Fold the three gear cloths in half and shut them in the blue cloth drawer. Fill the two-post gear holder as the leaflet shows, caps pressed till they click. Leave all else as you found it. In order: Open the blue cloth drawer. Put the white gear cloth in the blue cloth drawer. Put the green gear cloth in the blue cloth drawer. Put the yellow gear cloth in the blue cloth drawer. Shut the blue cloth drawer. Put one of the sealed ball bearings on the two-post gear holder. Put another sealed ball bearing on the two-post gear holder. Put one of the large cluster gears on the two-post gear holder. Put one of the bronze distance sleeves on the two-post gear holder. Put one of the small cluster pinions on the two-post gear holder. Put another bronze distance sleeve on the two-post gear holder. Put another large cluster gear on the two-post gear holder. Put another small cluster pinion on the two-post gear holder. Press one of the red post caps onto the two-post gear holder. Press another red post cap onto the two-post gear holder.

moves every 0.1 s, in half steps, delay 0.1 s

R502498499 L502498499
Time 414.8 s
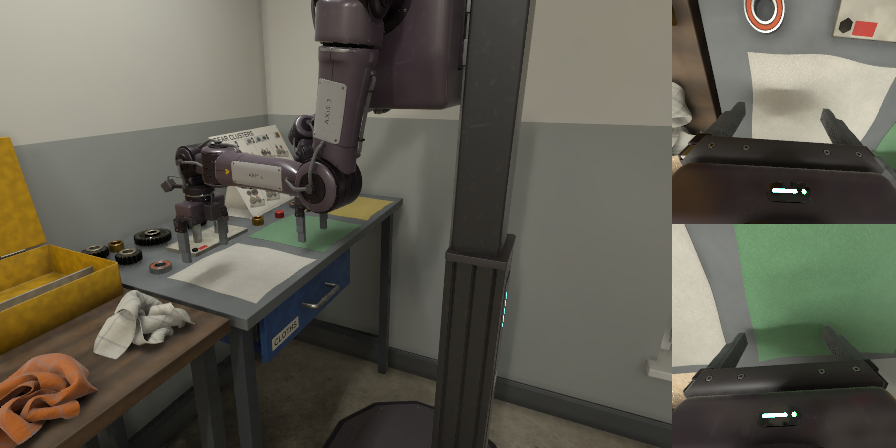C519 R485600529500600500546500589110e537507577 L425592479500600500546500589110e499539427

B495501500
B484503500
R503498497 B469506500
B456509500
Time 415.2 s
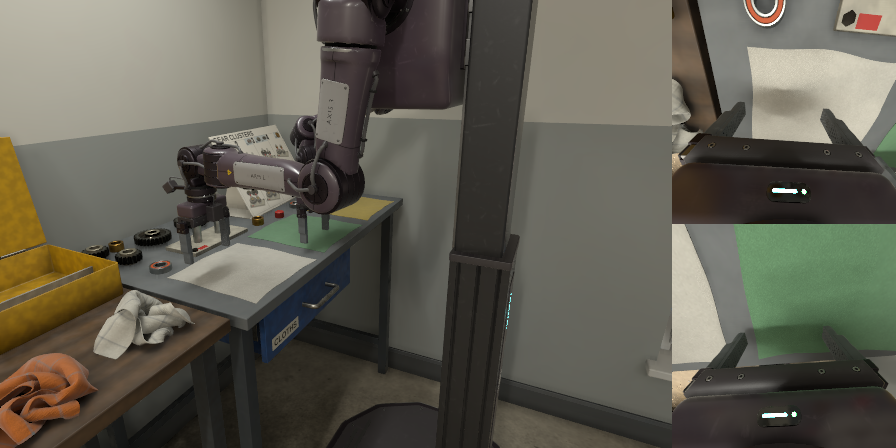C519 R488601527501600500546500589110e539507575 L427593478501600500546500589110e501539425

B447511500
B445511500
B449510500
B459509500
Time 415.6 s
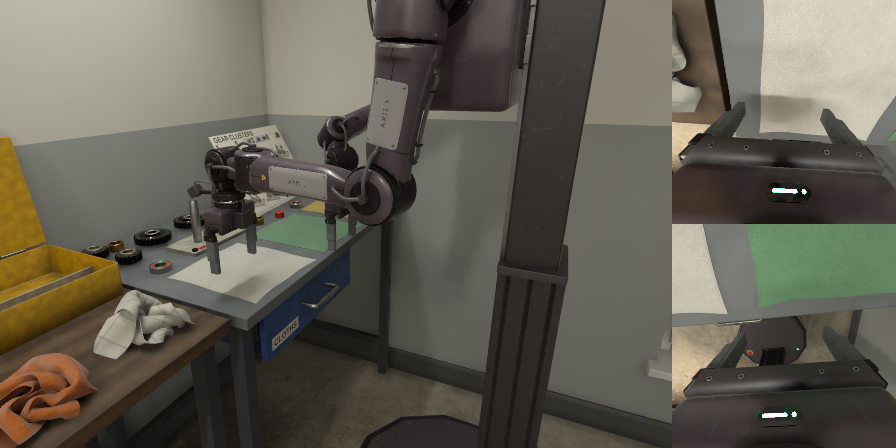C519 R508600511500600500546500589110e557507561 L448592461500600500546500589110e519539411

B472506499
B488502499
hold
hold
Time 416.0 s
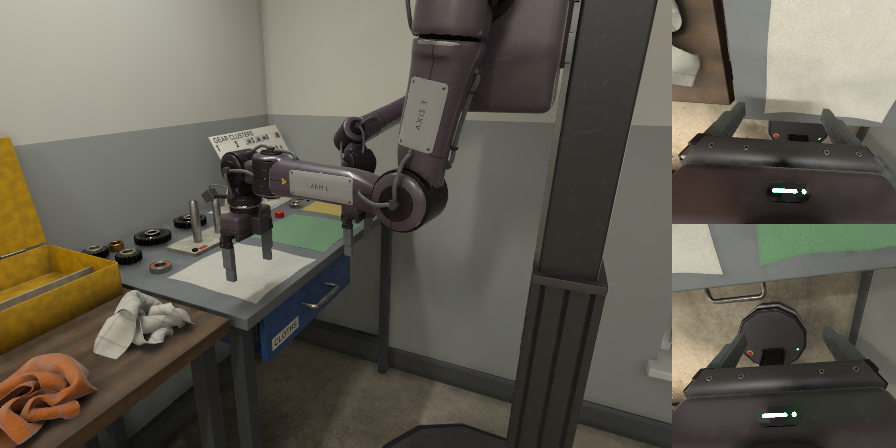C519 R516600504500600500546500589110e567507552 L455592455500600500546500589110e529539403

hold
hold
hold
hold
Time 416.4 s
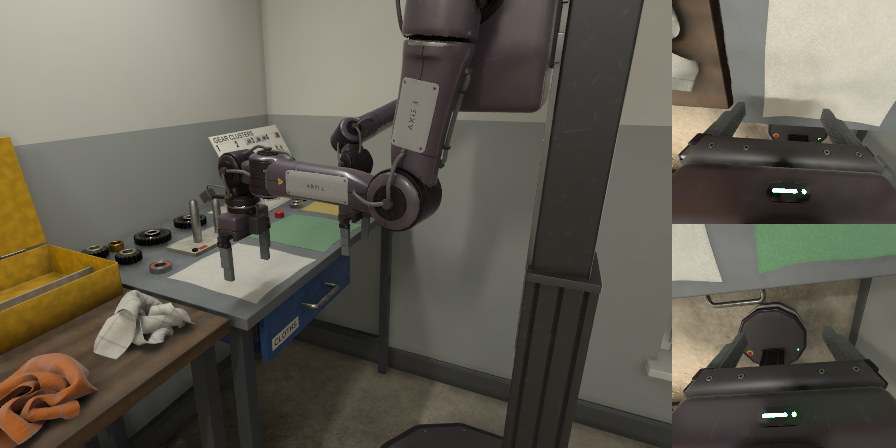C519 R515600506500600500546500589110e566507553 L454592456500600500546500589110e528539404

hold
hold
hold
R501502497503494501500
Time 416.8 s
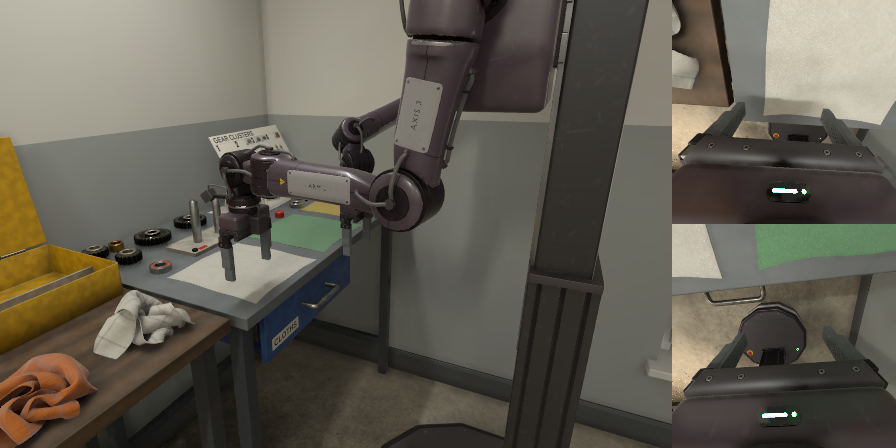C519 R515600505500600500546500589110e567507553 L455592456500600500546500589110e529539403

R499504494505488502493
R496506491508484503500
R493510490510478502487
R493512488511474504500
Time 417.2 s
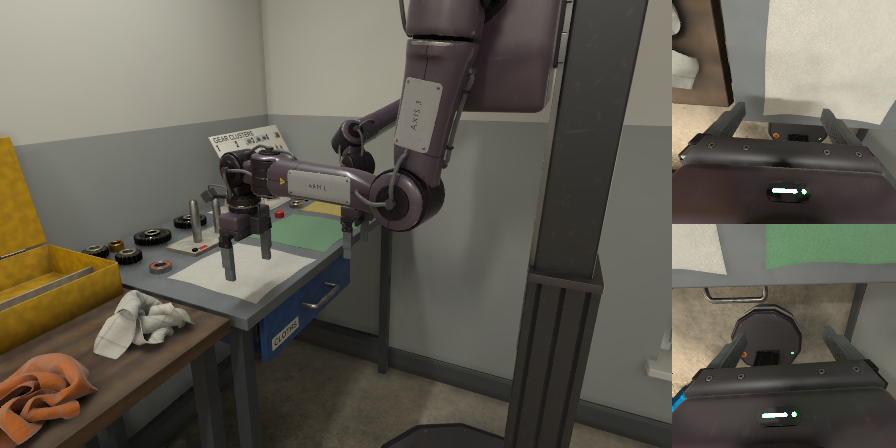C519 R514602504499600504537497593110e565508552 L455592456500600500546500589110e529539403

R493512488512472503481
R493512488512470503500
R492514486513470505494
R492514486513470505500
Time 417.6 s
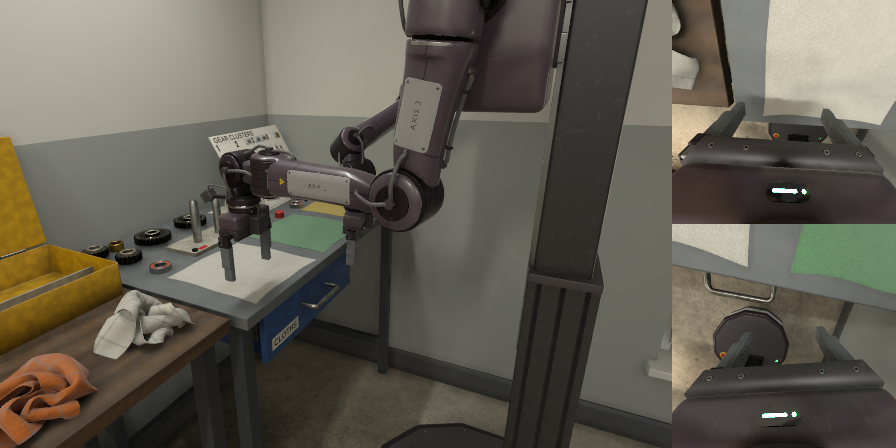C519 R512605502494599512516489598085e561509548 L455592456500600500546500589110e529539403

R492512486513470505494
R493512488513470505500
R492512486512470503494e474496485
R490512487512470503500
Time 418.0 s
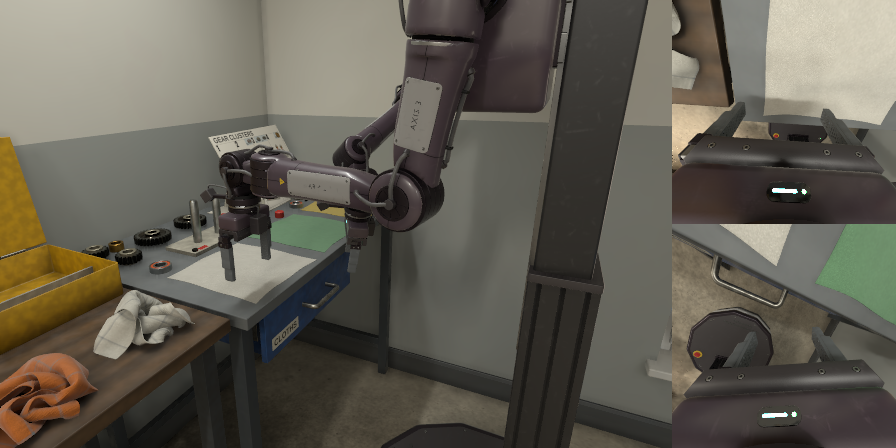C519 R510608499487597520494479598073e557510545 L455592456500600500546500589110e529539403

R489512485513470505494
R492514486513470505500
R492512486513470505494
R492512486512470503500
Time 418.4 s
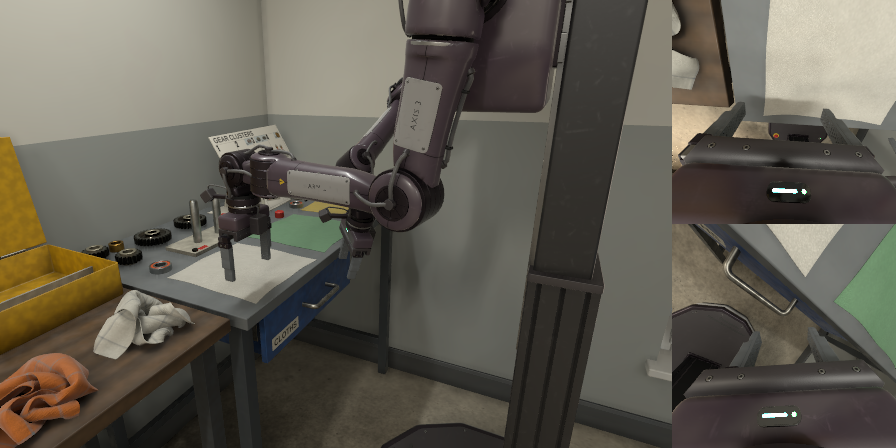C519 R507611496479594526472469591061e551510541 L455592456500600500546500589110e529539403

R491512484512470503494
R489512485513470505500
R489512485511470506494
R492512486511470504500e468486477
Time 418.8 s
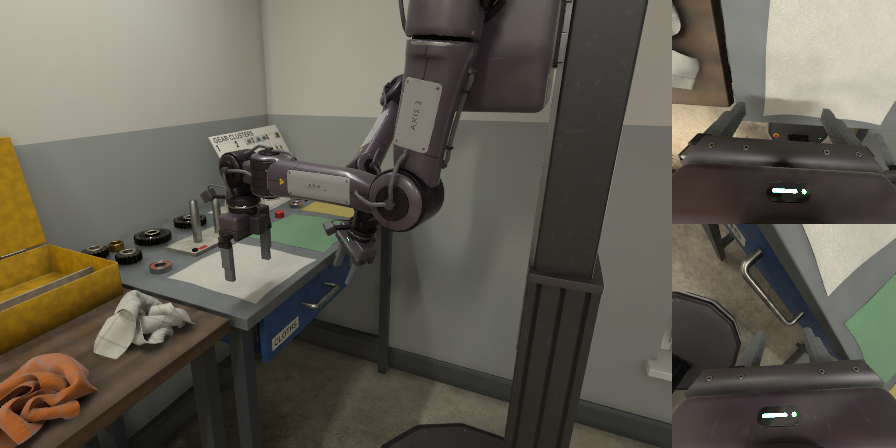C519 R505614493469591529454459579049e546509537 L455592456500600500546500589110e529539403

R492512486512470503495
R491512484513470505500
R491512484513472505494
R491512484512470503500
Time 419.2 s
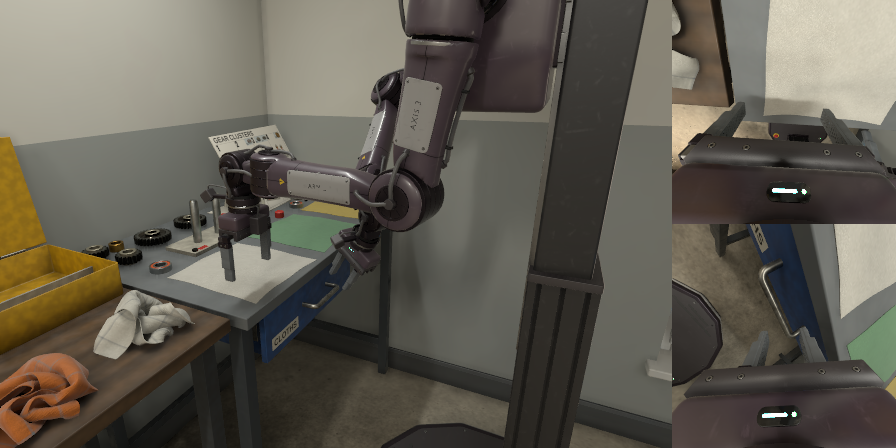C519 R502617490460587529439451562038e540506532 L455592456500600500546500589110e529539403

R491512484512470503496
R492510486511476504500e490500482
R494508487508480503500e499506494
R499506492505484502500e500504496
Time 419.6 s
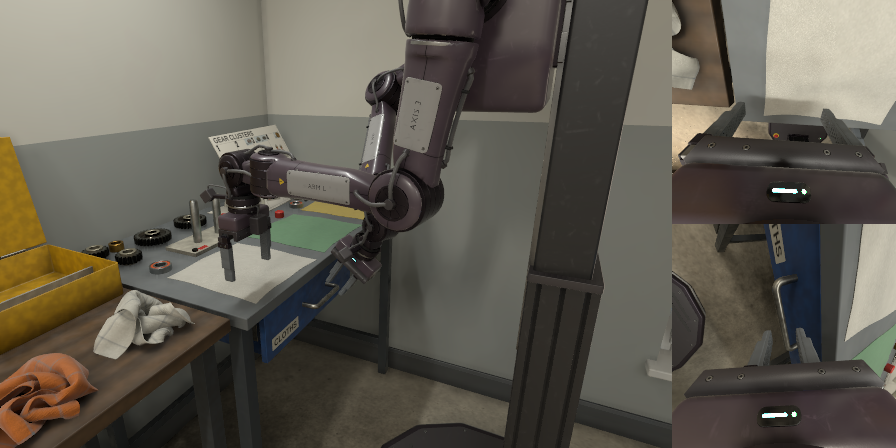C519 R500620487452583528429444544034e536506526 L454592456500600500546500589110e529539403

R498502495503490503500e498502496
R499500498503496501500
R502500499500498500497
R502500499500500500497
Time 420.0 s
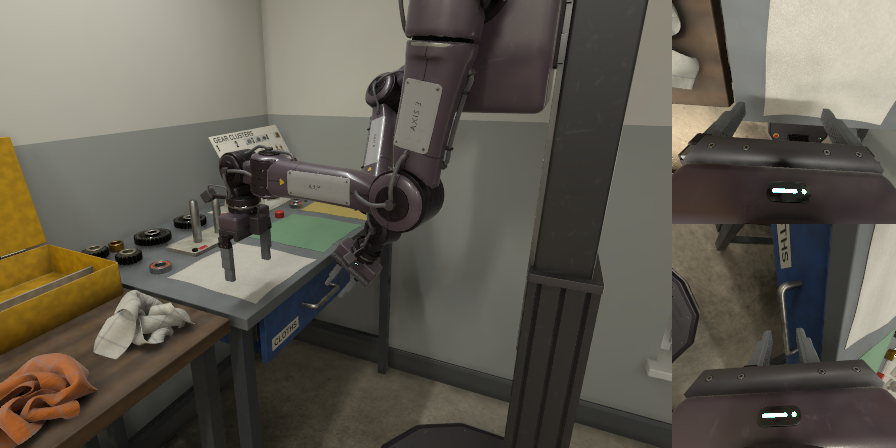C519 R500621486449582527427443537034e536507526 L455592456500600500546500589110e529539403

R502498499500500500497
R502498499500500500497
hold
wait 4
R504498498
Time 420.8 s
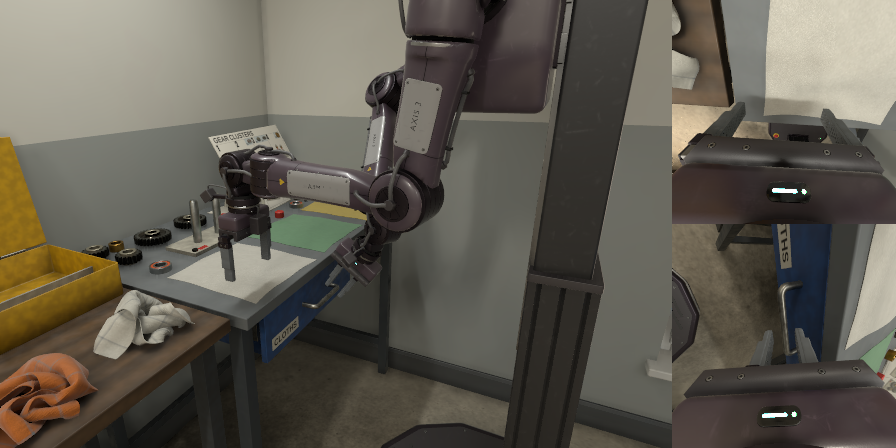C519 R500621486449582527427443537031e536507526 L455592456500600500546500589110e529539403

hold
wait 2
R501500502
R499504503
R495508502
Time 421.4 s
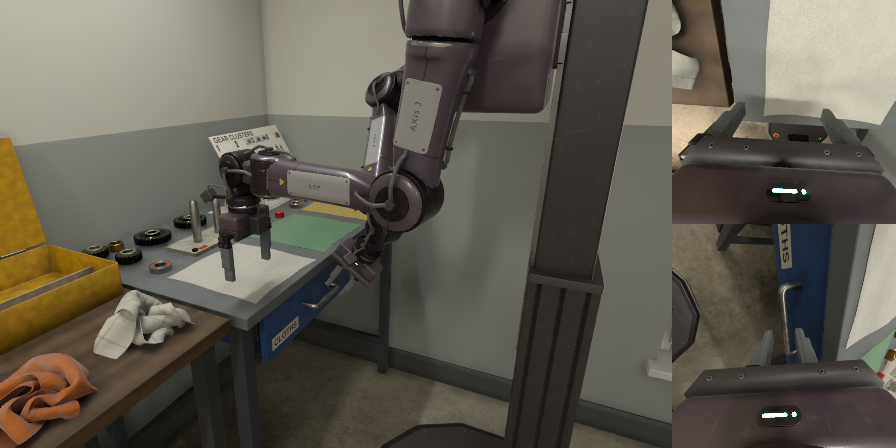C519 R500621486449582526427443537031e536507526 L455592456500600500546500589110e529539403

R495508502e506506499
R497508503e508506503
R497508503e504506500
R496508502e504506498
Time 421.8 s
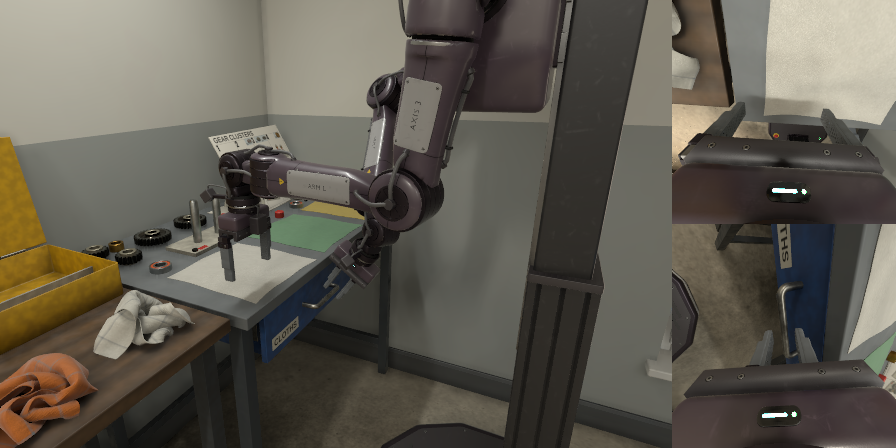C519 R498623486449582527427443537031e537508525 L454592456500600500546500589110e529539403

R496508502e504504500
R495508504e504504500
R495508504e504506498
R496508502e504506498
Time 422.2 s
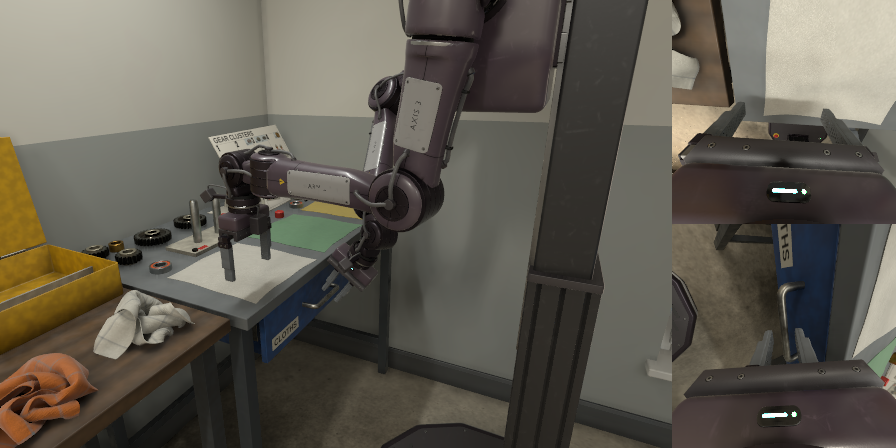C519 R497625487449582527427443537031e538509525 L455592456500600500546500589110e529539403

R496508502e504506498
R497506503e504506498
R497506503e504504498
R495508504e505506498
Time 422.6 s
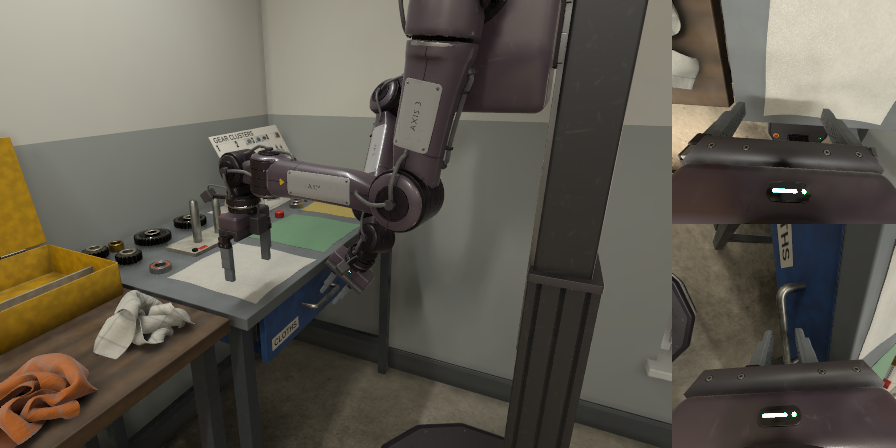C519 R496627488449582527427443537031e539511525 L455592456500600500546500589110e529539403

R495508502e505508498
R496508502e505506498
R497508503e505506498
R497508503e504506498
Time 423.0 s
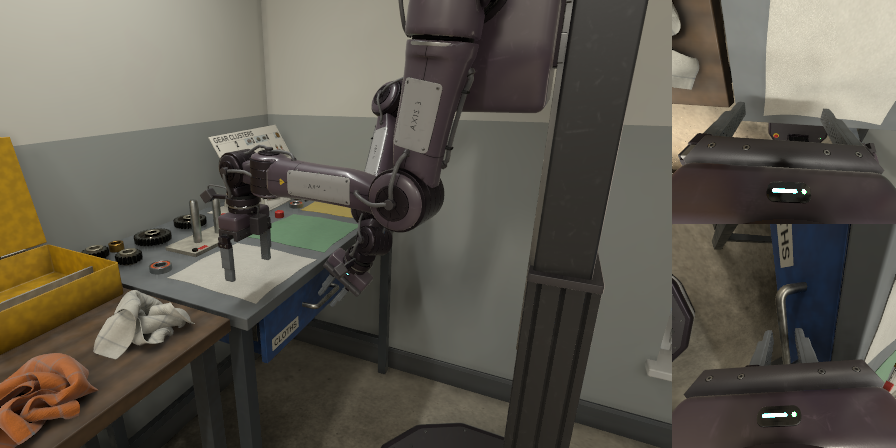C519 R495629488449582527427443537031e540512524 L455592456500600500546500589110e529539403

R495508502e504506498
R496506502e505506498
R500502500498500501500
hold
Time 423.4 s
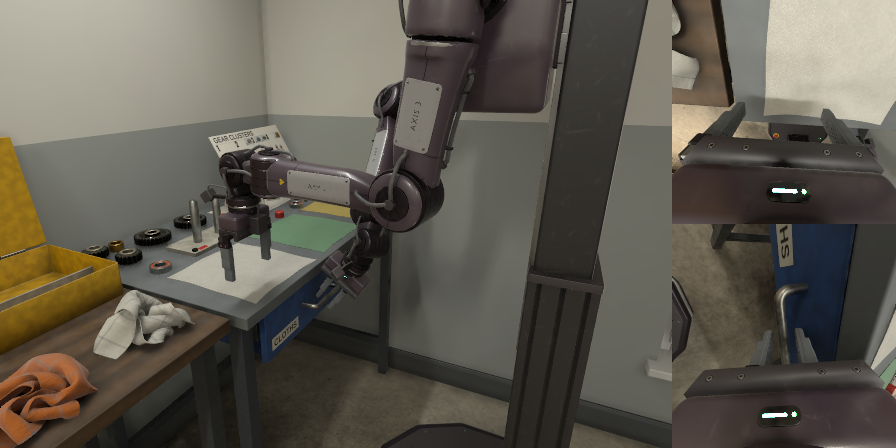C519 R493631489449582527427443537031e541513524 L455592456500600500546500589110e529539403

R501500502
hold
R502498499500500500469
R502498499
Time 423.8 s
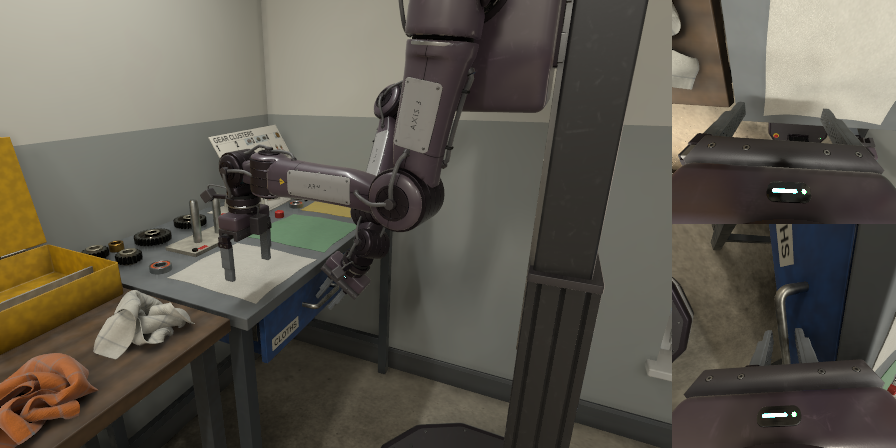C519 R493631489449582526427443538031e541513524 L455592456500600500546500589110e529539403

hold
hold
hold
hold
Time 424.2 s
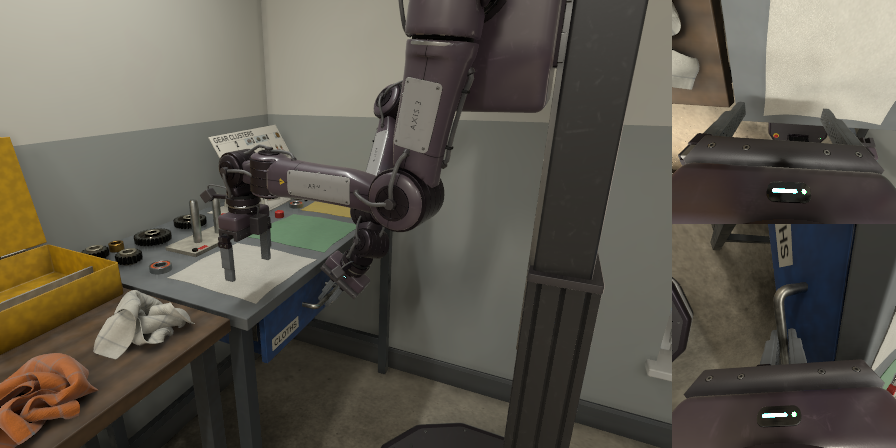C519 R493631489449582526427443537012e541513524 L455592456500600500546500589110e529539403

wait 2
R505500498
R511500495
R520500491
R532500484
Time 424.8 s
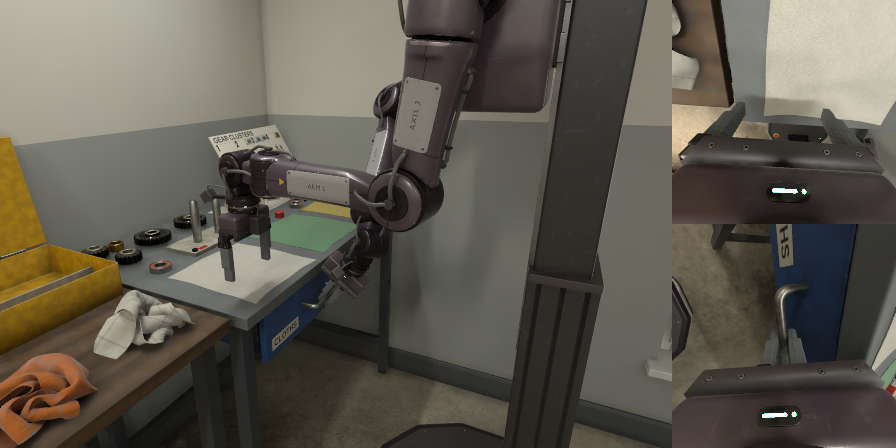C519 R493631489449582526427443537012e541513524 L454593456500600500546500589110e529539403

R544500476
R553500472
R557500471
R557500471
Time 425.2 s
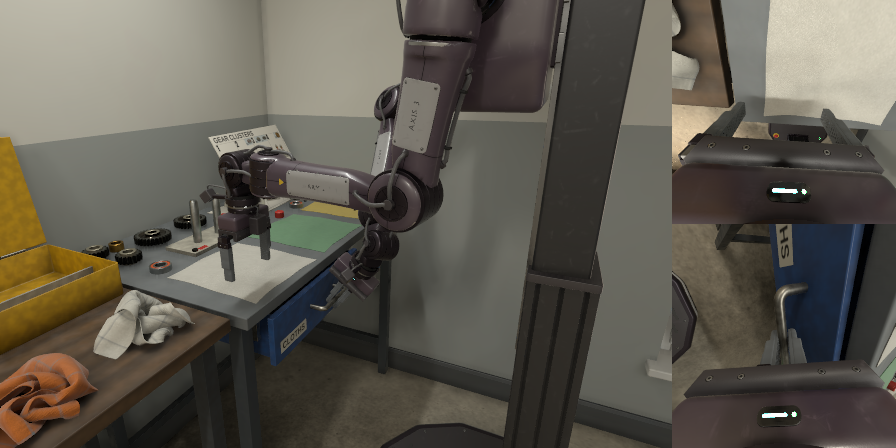C519 R499631486448582526427442537012e542514524 L454592456500600500546500589110e529539403

R556500469
R556500469498500496500
R556500469
R556500469497500497500
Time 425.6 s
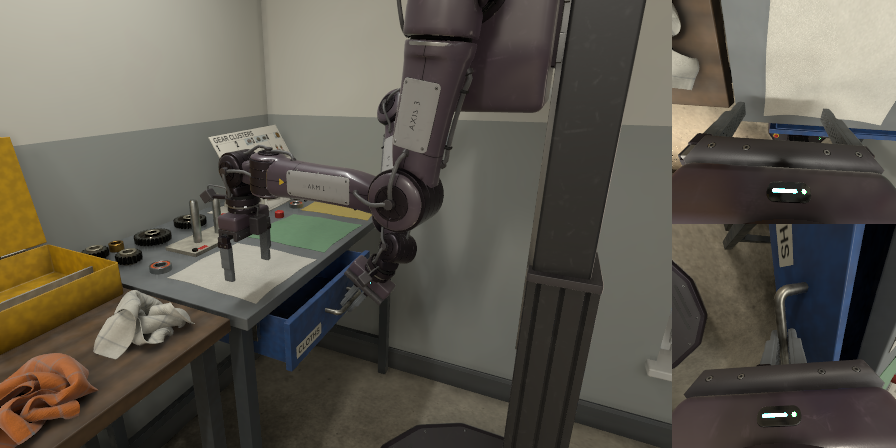C519 R508631482449582526427442537012e544516524 L454592456500600500546500589110e529539403

R556500469
R558500468
R555500467
R555500467
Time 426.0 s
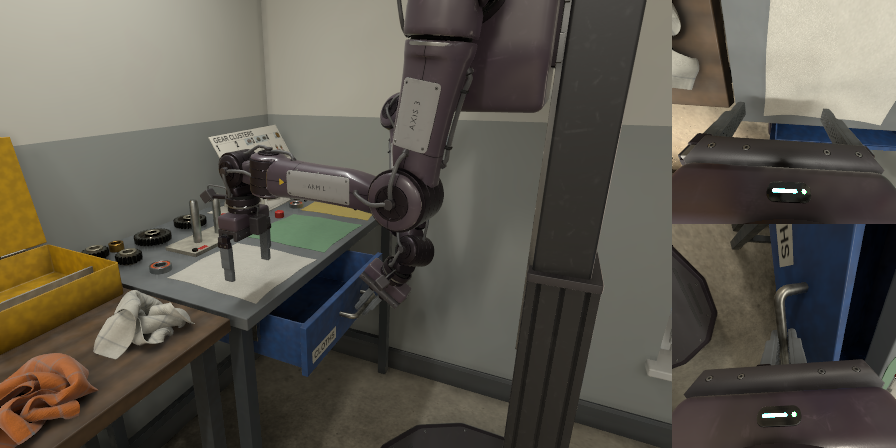C519 R517631477449582526427442537012e545518522 L454592456500600500546500589110e529539403

R555500467
R557500466
R555500467
R550502469
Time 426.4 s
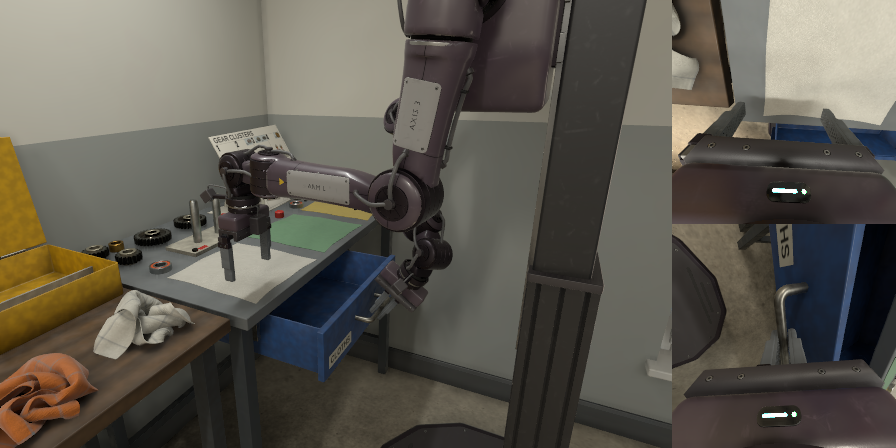C519 R526631473449582526427442537012e547521520 L454592456500600500546500589110e529539403

R541502473
R535502476
R528500479
R521500484496500495500
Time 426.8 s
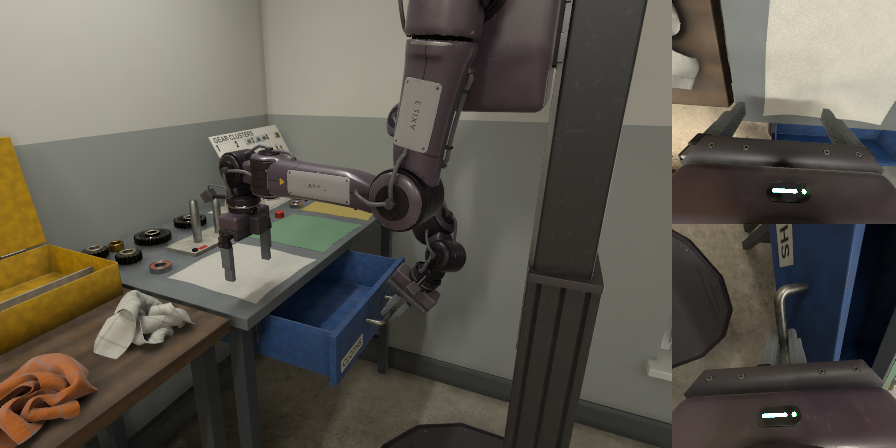C519 R531631470449582526427442537012e549523518 L455592456500600500546500589110e529539403

hold
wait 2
R518500486
R521500484
R524500481
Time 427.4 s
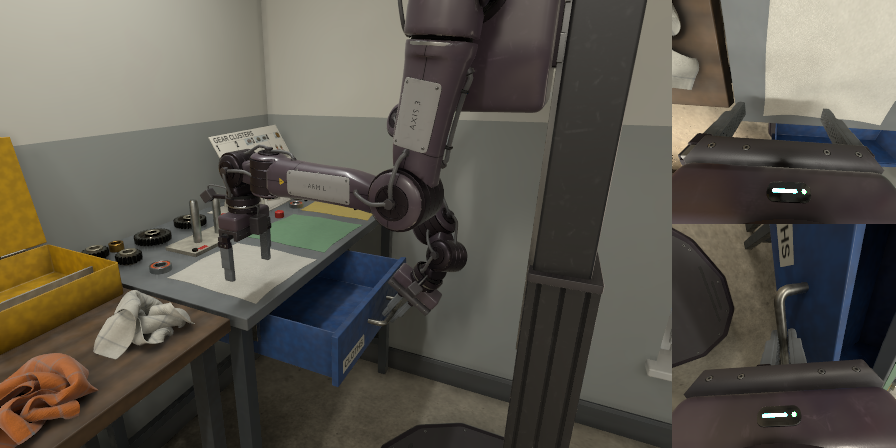C519 R532631470449582526427443537012e549523518 L454592456500600500546500589110e529539403

R526500480
R526500480
R524500481
R524500481
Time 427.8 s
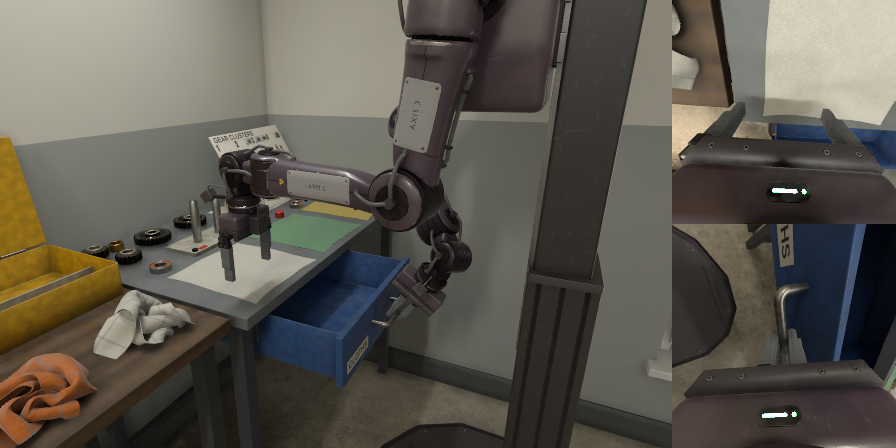C519 R534631468449582526426443537012e550524517 L454592456500600500546500589110e529539403

R524500481
R524500481
R524500481
R524500481
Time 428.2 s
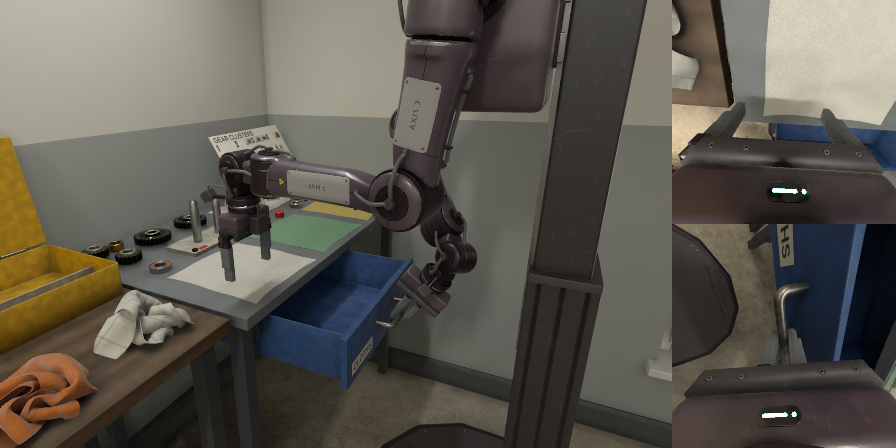C519 R536631467450582526426443537012e550524517 L454592456500600500546500589110e529539403

R524500481
R524500481
R524500481
R522500481
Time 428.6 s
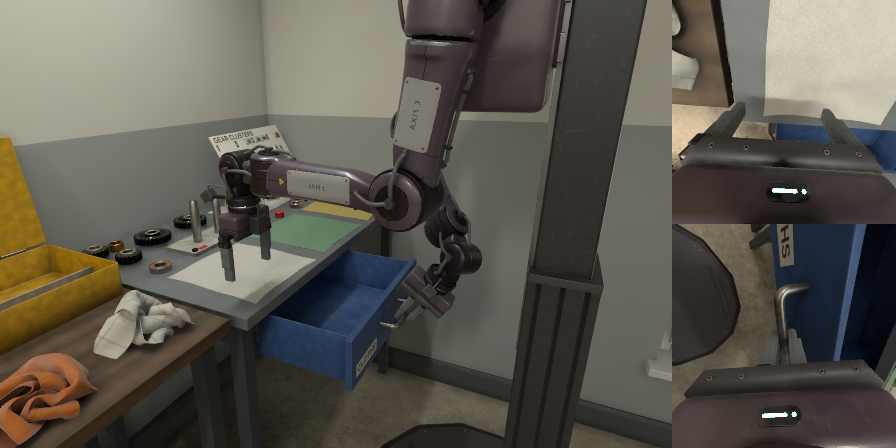C519 R539631466450582526426443537012e551525516 L454592456500600500546500589110e529539403

R522500481
R524500481
R524500481
R524500481
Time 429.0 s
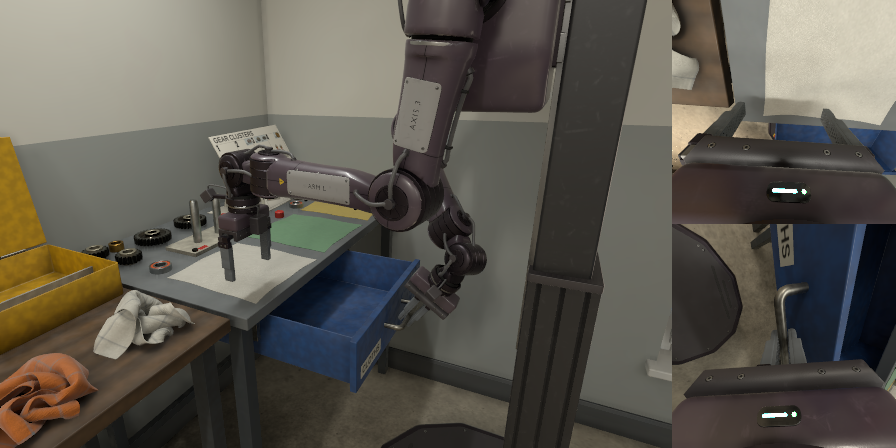C519 R541631465450582526426443537012e551526515 L454592456500600500546500589110e529539403

R522500481
R524500481
R524500481
R524498481
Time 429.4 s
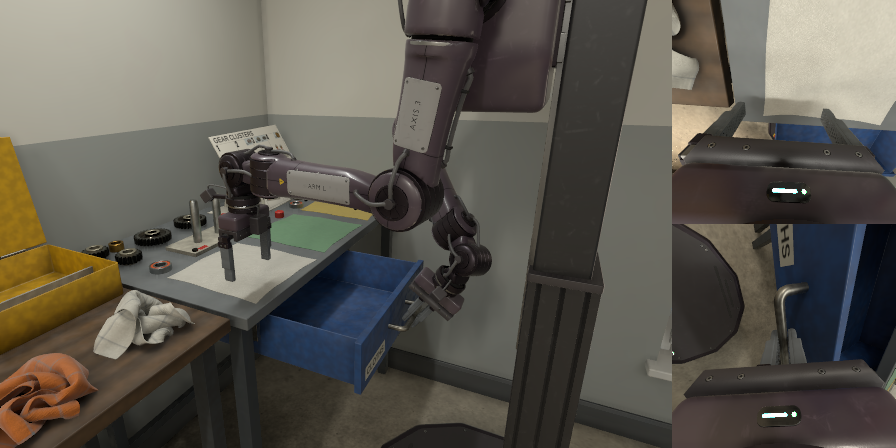C519 R543631464450582526426443537012e552526514 L454592456500600500546500589110e529539403

R522498481
R522498481
R524498481
R524498481
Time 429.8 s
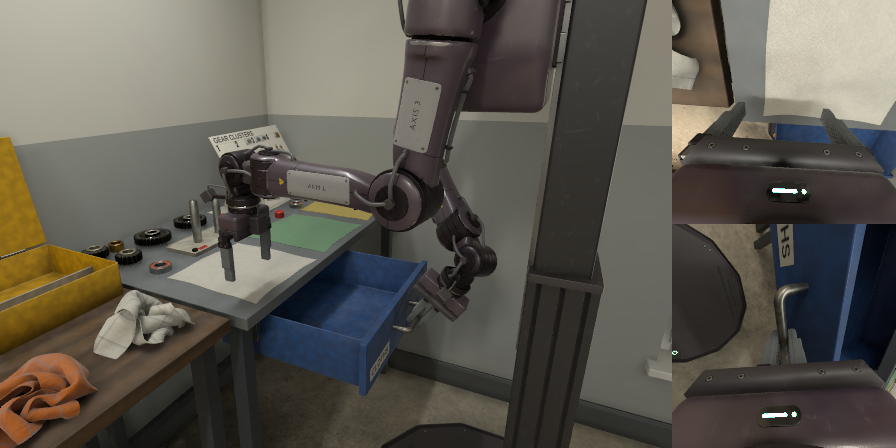C519 R545631463450582526426443537012e553527513 L454592456500600500546500589110e529539403

R524500481
R524500481e497502488
R524500481e495502485
R522500481e496502486
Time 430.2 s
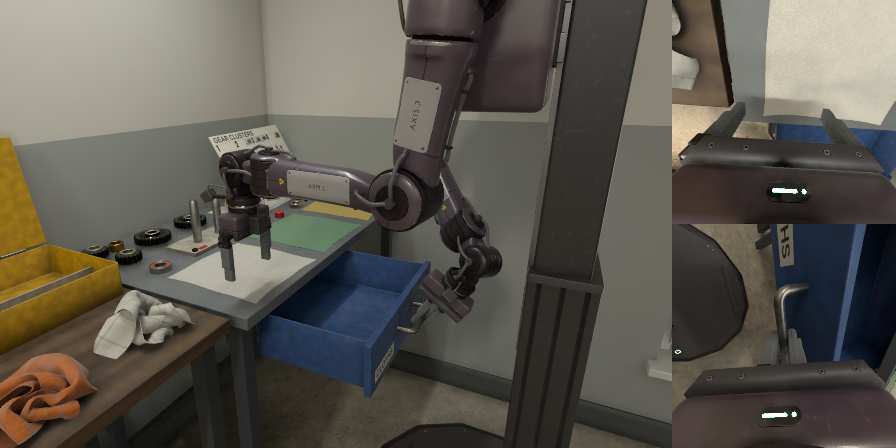C519 R548631462450582526426443537012e553528511 L455592456500600500546500589110e529539403

R522498481e498502486
R524500481e499502483
R524500481e499502483
R524498481e498502481
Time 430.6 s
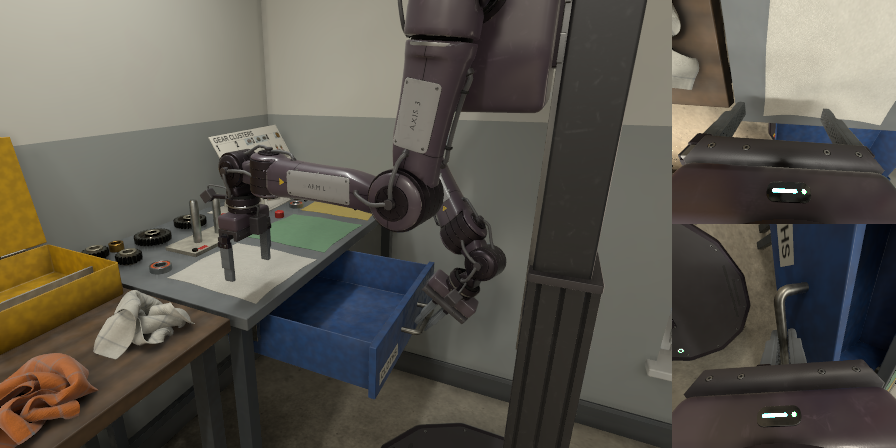C519 R550631461450582526426443537012e552528508 L454592456500600500546500589110e529539403

R522498481e498502481
R522498481e500502485
R522496481e501502487
R523496483497500499500e503504486
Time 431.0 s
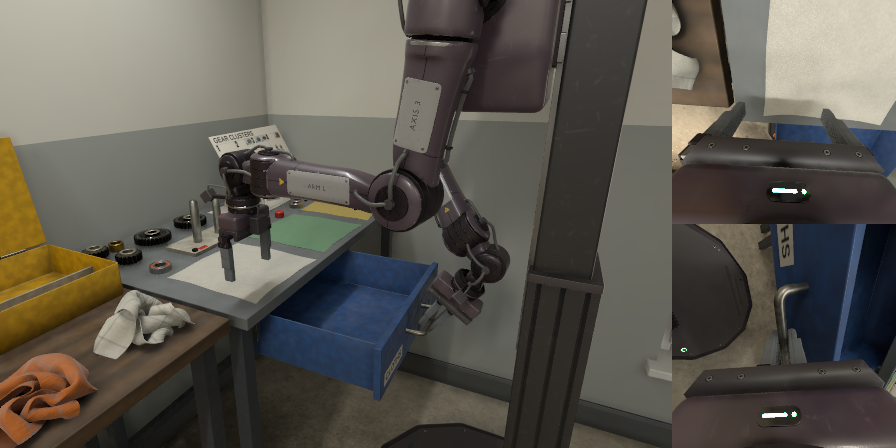C519 R552631459450582526426443537012e552528505 L454592456500600500546500589110e529539403

R521496484
R520496485
hold
hold
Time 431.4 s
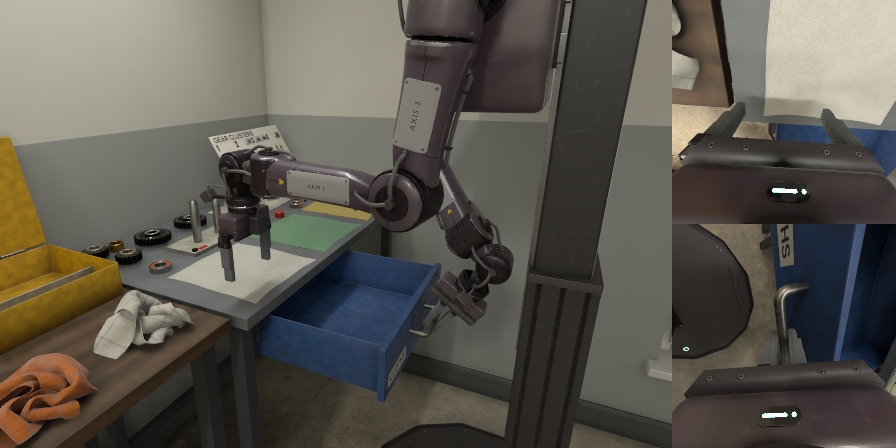C519 R554631459449582526426443537012e552529503 L454592456500600500546500589110e529539403

hold
R502500499500500500500
hold
hold
hold
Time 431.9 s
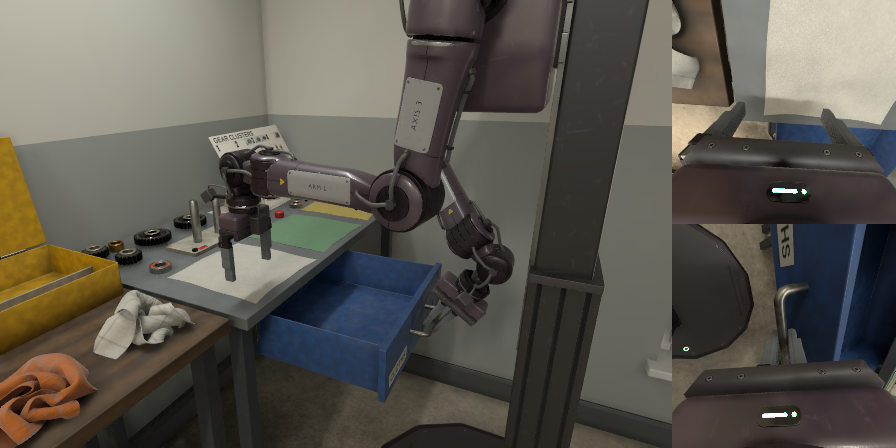C519 R554631458449582526426443537012e552529503 L455592456500600500546500589110e529539403

R500500500
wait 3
R500500500500500500522
hold
hold
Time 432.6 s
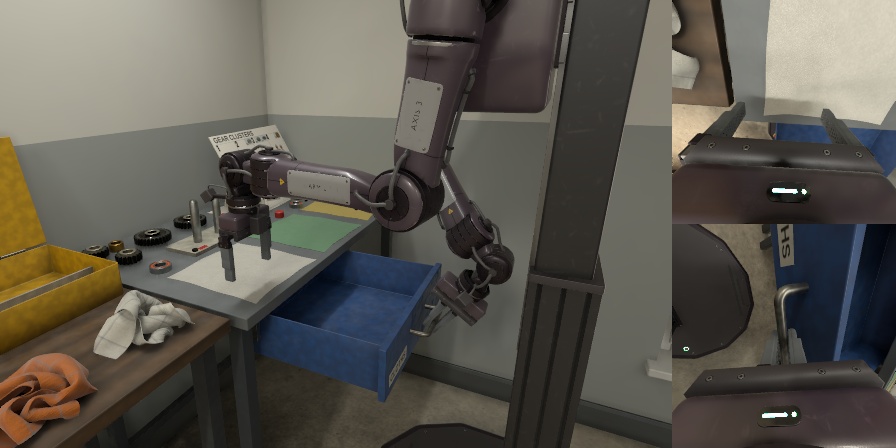C519 R554631458450582526426443536012e552529503 L455592456500600500546500589110e529539403

hold
hold
hold
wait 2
R512490493497500499500 L503498501500506500500
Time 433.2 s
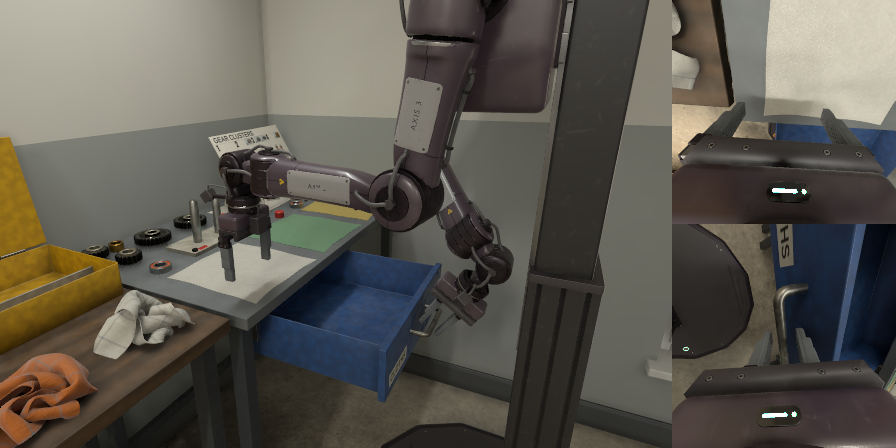C519 R553631459450582526426443536034e552529503 L455592456500600500546500589110e528539403

R521482484 L503500501500512500494
R520474487 L503500503500518500500
R514468492 L503500503500524500489
R507462497498500501500 L503500503500530500500
